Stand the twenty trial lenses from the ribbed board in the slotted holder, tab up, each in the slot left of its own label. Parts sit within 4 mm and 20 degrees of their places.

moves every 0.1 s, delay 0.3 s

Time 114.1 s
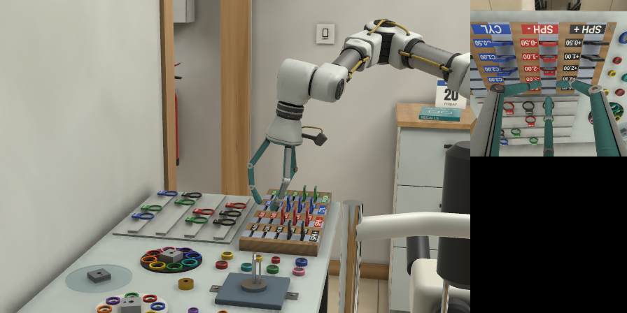C514 R515620619480598501434488426034t500476699i520512700m480511699e592534683

R439505527503500509500
R439504527503500509500
R439504526503500509500
R439505526503500509500e480514483
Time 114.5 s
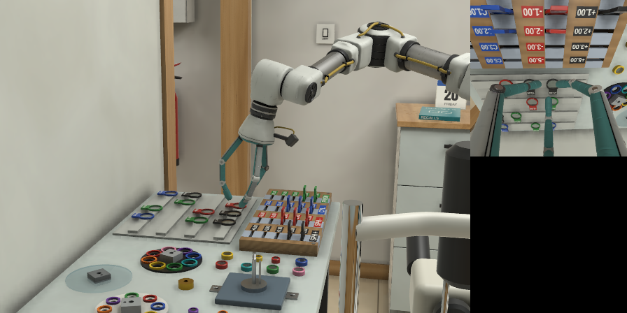C514 R496622627473596503435485426034t500476699i520512700m480511699e587537679

R439504526503500509500
R439504526503500509500
R439504526503500509500
R441505526503500509500
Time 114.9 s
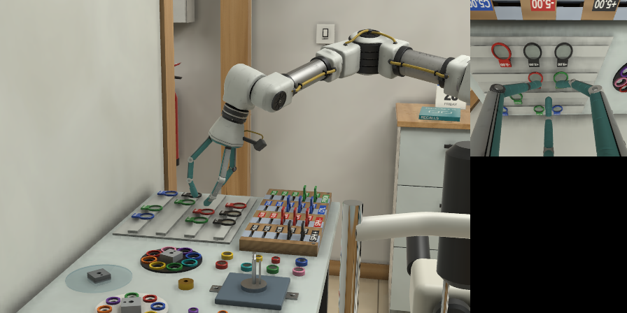C514 R475623636465593506437481425034t500476699i520512700m480511699e580541674

R445504524503500508500e476519470
R453503521503500507500
R465502515502500506500
R477500509
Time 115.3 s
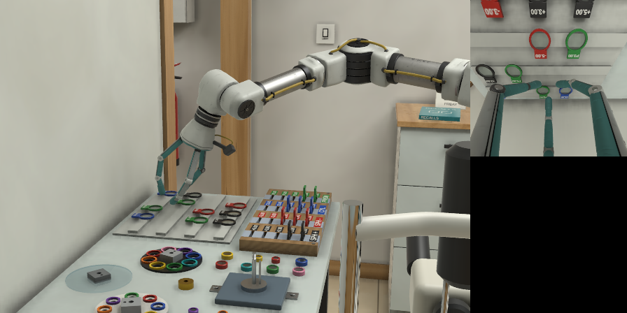C514 R455625645457590508438477424034t500476699i520512700m480511699e573547665

R489500504
hold
hold
hold
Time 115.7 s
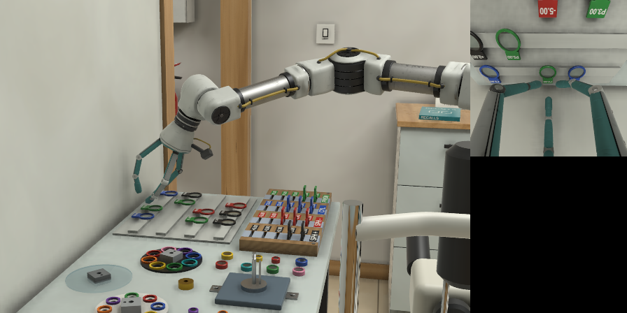C514 R443626650452587510440475424034t500476699i520512700m480511699e568550659

hold
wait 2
R502498499
hold
hold
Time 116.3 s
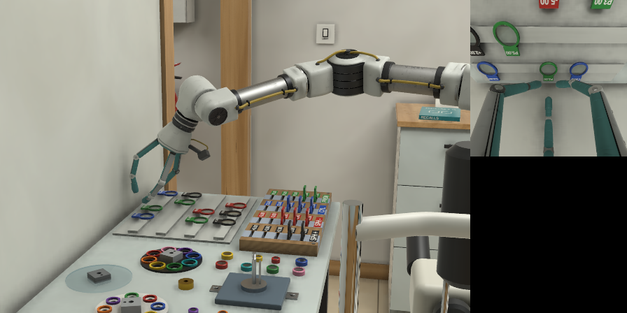C514 R442626650451587510440475424034t500476699i520512700m480511699e568551659

hold
R500503499
R499508500500501501500
R497514500
R497516500
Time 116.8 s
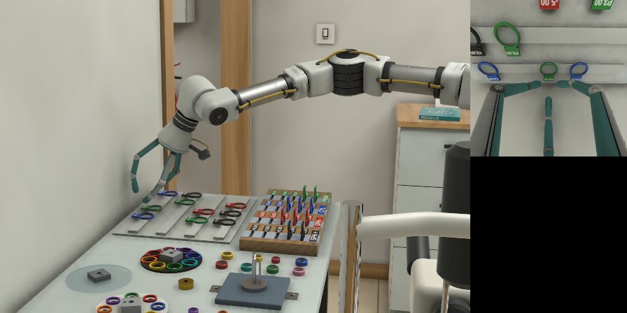C514 R442626650451587510440475424034t500476699i520512700m480511699e568551659

R498515499
R499511499
R501506499
R501503498501500500500
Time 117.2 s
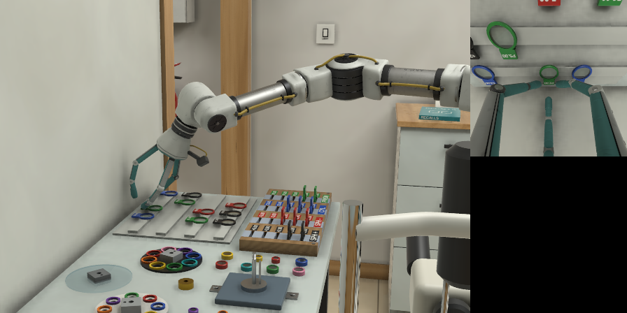C514 R441631651451587510440475425034t500476699i520512700m480511699e568554658

hold
Rt500503500i497497499m502499500
Rt500505500i495496499m504498500
Ri495497500
